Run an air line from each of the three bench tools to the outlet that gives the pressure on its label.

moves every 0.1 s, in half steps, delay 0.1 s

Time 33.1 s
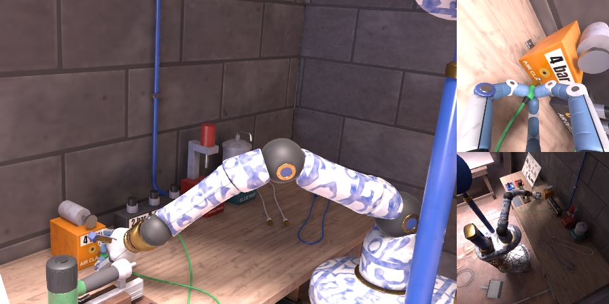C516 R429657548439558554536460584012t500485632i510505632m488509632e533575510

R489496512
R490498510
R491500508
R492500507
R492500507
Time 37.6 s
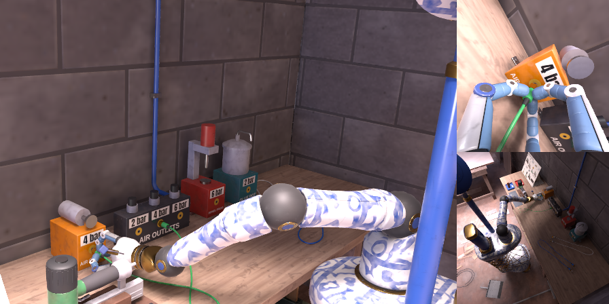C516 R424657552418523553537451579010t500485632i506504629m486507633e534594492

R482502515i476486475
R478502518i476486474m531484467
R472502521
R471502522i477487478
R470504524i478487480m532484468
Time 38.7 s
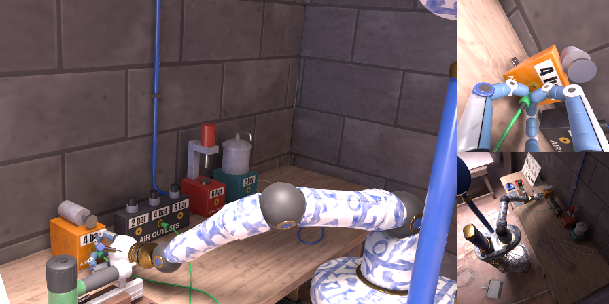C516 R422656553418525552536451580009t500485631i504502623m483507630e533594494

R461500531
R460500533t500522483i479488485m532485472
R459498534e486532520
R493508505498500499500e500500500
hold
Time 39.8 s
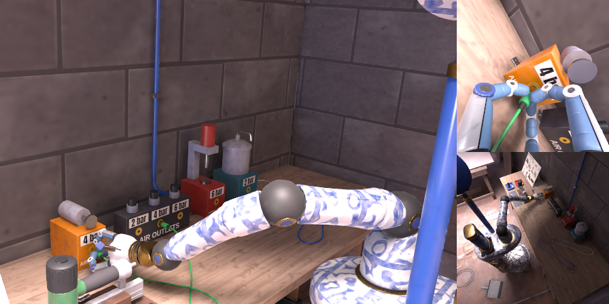C516 R422656553419527552535452580009t500485632i503502624m483506631e533593494

R492514507503500502500i500499500m499500500
R495518504504500505500t500498500i501500501
R500524500503500506500t500497500i501501501m498501501
R505526499504500505500t500499500i503502504m498503502
R505522499t500506498i499499504m506500498
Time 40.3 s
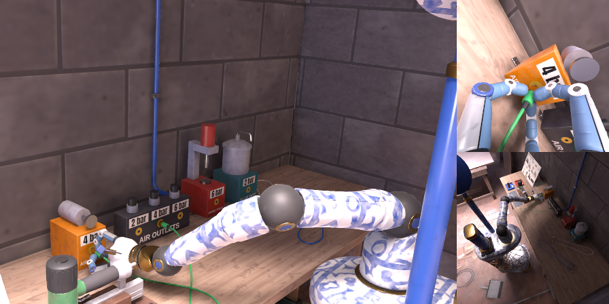C516 R422658553418523553537451579016t500482632i510506626m482507631e533595494

R502516501502500501500t500512495i490494498m513495493
Rt500514492i484491491m517492489
Ri482489487m512493491
R498508503t500509493i482489487m511494492
R498506503t500509494
R498504503m511494493
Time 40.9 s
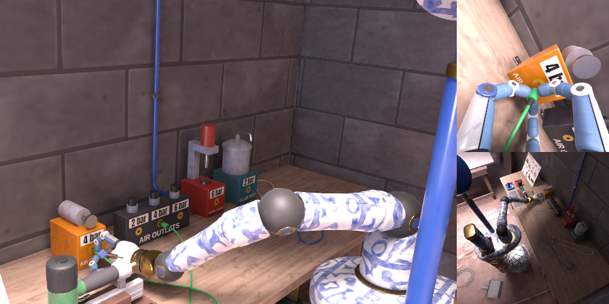C516 R423659552418521553538450578013t500488631i514508631m488507629e533597493

R498502503
R498500503
R498502503i481489485
hold
hold
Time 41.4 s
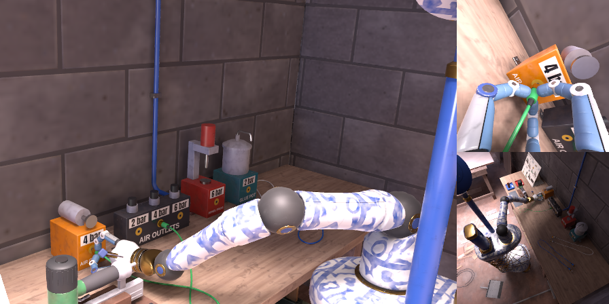C516 R423658552418521553538450578012t500488631i513508631m487507629e533596493

R498502503t500511492i478487481m515493490
R499498502t500518486i472483469m523488480
R499496502t500519484i471483466m524488478
Ri471483465m525488477
R495500504i471484466
R491502508t500519485i472484467
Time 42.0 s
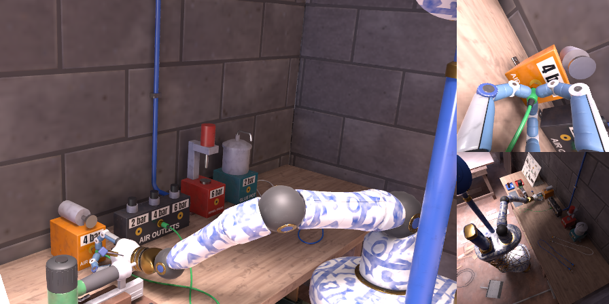C516 R423657552418521553538450578011t500488630i512507630m487507630e533595492

R487502511
R482502515
R478502518t500519483i473484472m525486475
R475502520
R474502522i474484475
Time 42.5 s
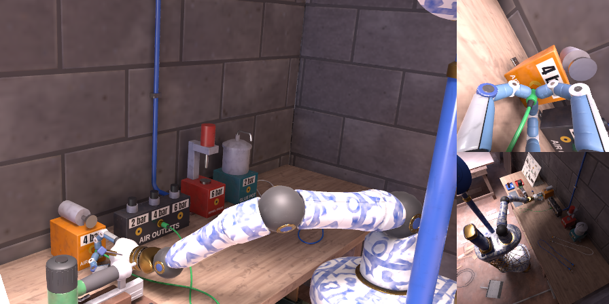C516 R422657553418521553538451578011t500488630i511507628m486508630e533596493

R475502523
R478502522t500520484i475485479
hold
hold
R489502512
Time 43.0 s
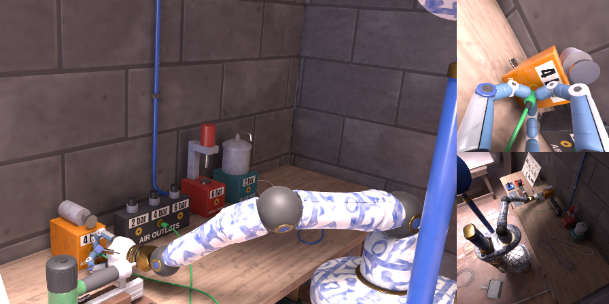C516 R420657554418522553538451578011t500487630i510507626m485506629e532597495

R494502506
R498502503
R501500503t500516488i480488484m522490482
R501502503t500506496i492495495m509496494
Rt500500499i500500499m500500499
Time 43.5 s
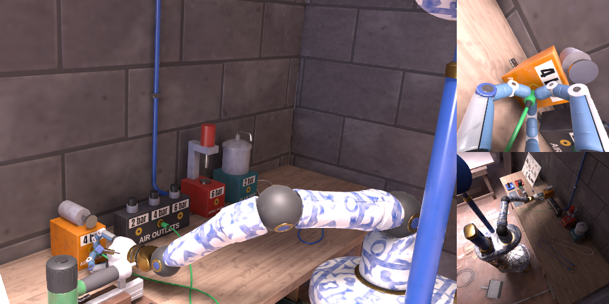C516 R421657554418521553538450578011t500487631i509506628m485506631e532596494

Rt500499499i501500499m499500499
Rt500498499i501501499m498501499
Rt500498500i502501500m498501500
Rt500496500i503502500m497502500
Rm498501500
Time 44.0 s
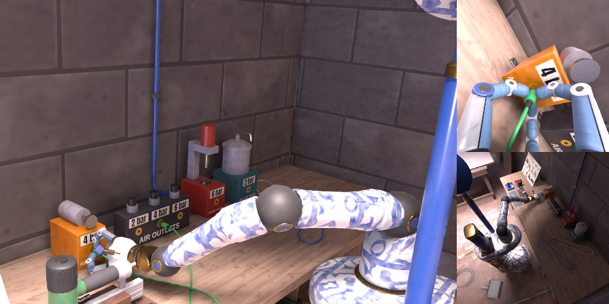C516 R421657554418521553538451578016t500484631i511507627m483507630e532596494

R500498500t500497500m500500501
Rt500497501i503501503m500501501
R504496498t500499502i504501504m500501502
R518488489498500499500t500499502i504501504m500502502
R537478484498498496500
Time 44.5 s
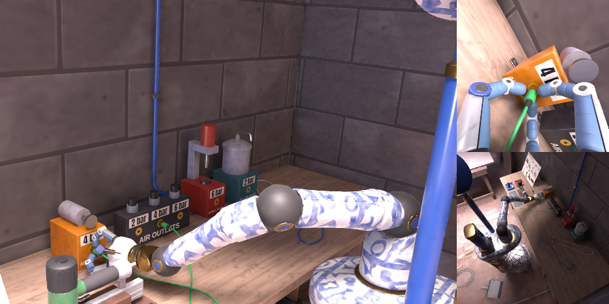C516 R421657553418522553537451578023t500480632i516509630m482509631e532595494

R561462491495492493500
R579452504494486487500i501501501
R590454524490480481500i501501501
R591462539488476477500
R585476549487474474500
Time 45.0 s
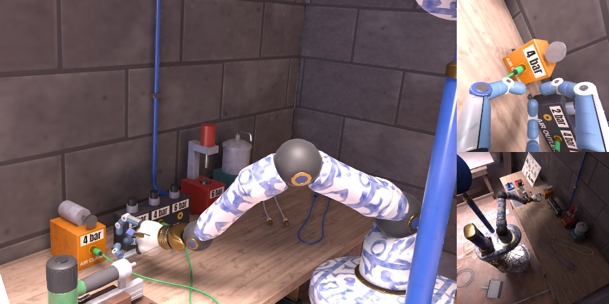C516 R440647554415533542523452585025t500479633i518510632m482510633e540571497

R577488558488472472500
R574494564490472473500e544424627
R574494568490472473500e549438623
R572496567493470473500
R571496569493470473500
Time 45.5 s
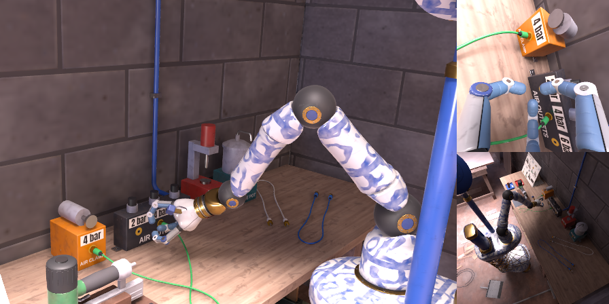C516 R460645569418555517491458590026t500479633i518510633m482510633e551547528

R571496569494470474500
R573496570499468474500e554482587
R573498570501468475500e539492560
R572500567500468477500
R574500568501468478500
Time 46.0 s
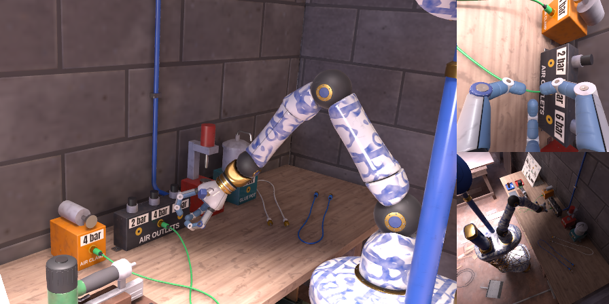C516 R479645585431572496458465584026t500479633i518510633m482510633e564541552

R576500569503466479500
R574500568504466481500
R573500570503464483500
R573500570504464486500
R571502569504462489500
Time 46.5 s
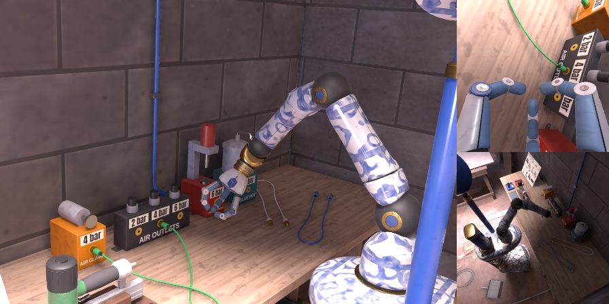C516 R499645602448582479429472565026t500479633i518510633m482510633e566543560

R572500567504462493500
R572500567502462497500
R571500564501462498500
R571500564499462502500
R570500566498462503500
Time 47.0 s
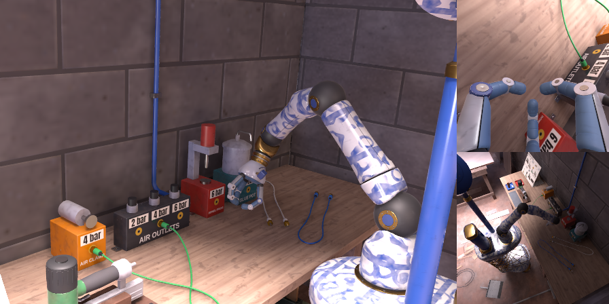C516 R518645619461585465410474536026t500479633i518510633m482510633e567550573

R570502566495462504500
R568506562493464505500
R565512559492464507500
R560528553492466507500
R548546544490468506500
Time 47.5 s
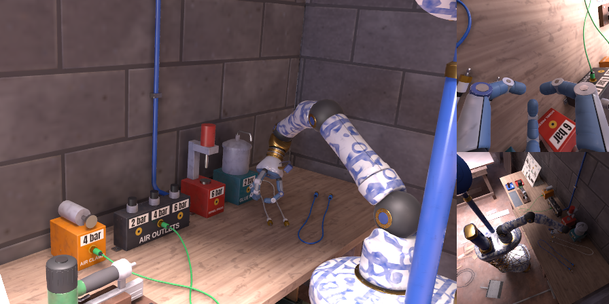C516 R537647635472581449405471505026t500479633i518510633m482510633e572565591

R535560532491472504500
R525562521492476502500
R518552513494482503500
R513540510496488502500
R506522506497494501500
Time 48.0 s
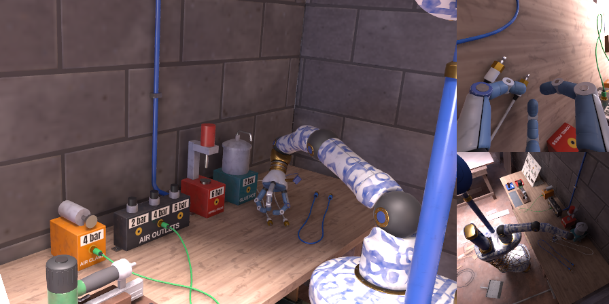C516 R545661641482576438406467487026t500479633i518510633m482510633e575589604

hold
R500500500
hold
R500500500
R499506497
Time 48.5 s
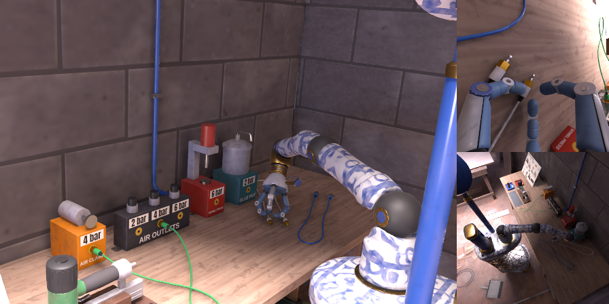C516 R546662642483576437407467485026t500479633i518510633m482510633e576594606

R498514496
R498518496
R498520499
R500518500
R500514500
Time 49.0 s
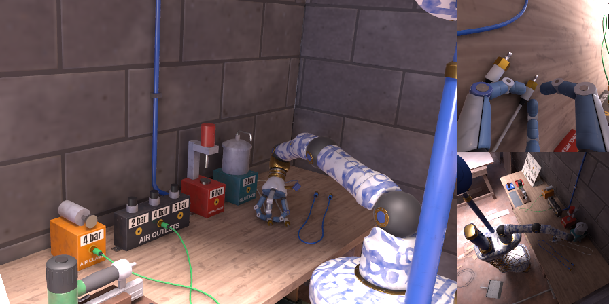C516 R545666641483576437407467485026t500479633i518510633m482510633e575595606

R501510498
hold
R498508499t500504501i496497500m504497500
R498508499t500504501
R498508499499498502500t500504500i496497500m504497500
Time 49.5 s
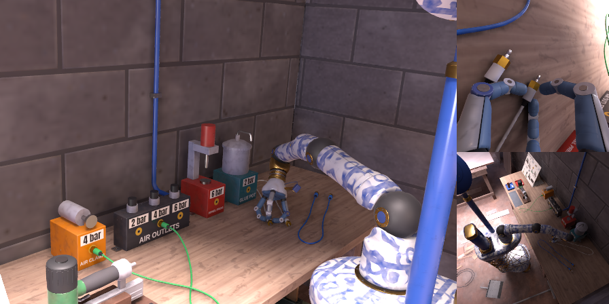C516 R545667641484576437406468485021t500482632i516509633m484510633e575596606

Rt500499500i495498500m500499500
Ri495498500
Ri495498500
Rt500502499i497499498m503497498
Rt500504499i496498497m505496497
R498506499
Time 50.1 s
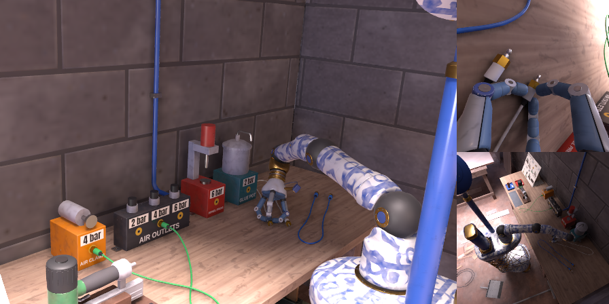C516 R545667641484576437407468485016t500483632i513507633m486509633e575597606

R498500499
R498492499t500504498i497498499e507490500
R498484499t500505497i497498499m505496497
R500476500t500506497i495498498m506495497
R500474500t500507496i495497497m506495496
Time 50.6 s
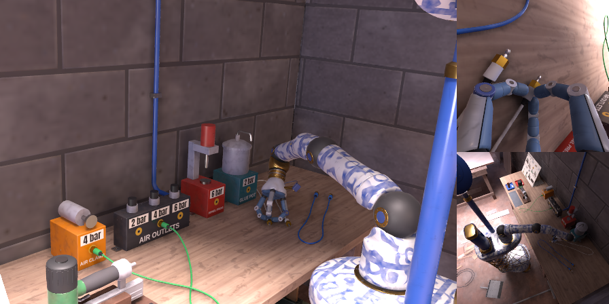C516 R545665641484576437407467485012t500484633i509505630m488508632e576594606

R500472500t500508495i495497497m507494495
R500470500
R500478500t500509494m508493494
R500488500
hold
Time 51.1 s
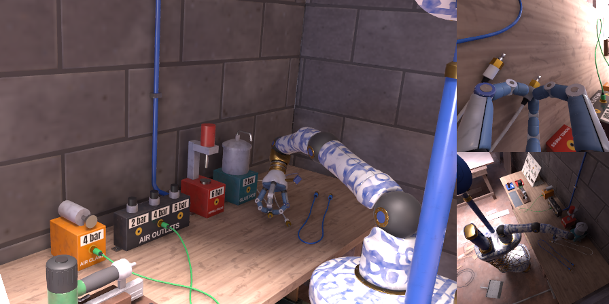C516 R545659641484576437407467485010t500484633i507504629m488509632e576591605

hold
hold
R489492491500508500500
R478480483500518500500t500509493i497497499m508492494
R467470474497526501500t500510492i496496498m508491493
